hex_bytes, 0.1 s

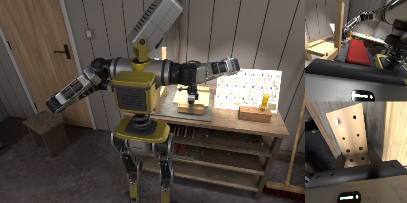R 238 806 1182, 0 100 0, 25 0 97, 60. L -176 563 1109, 100 -3 -9, -9 0 -100, 42. Base. Camera 1620, -2 53 85, 100 4 0

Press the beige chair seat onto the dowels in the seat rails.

7C67FD76A7FE7FE78E8C8800800800800800800B61800800800
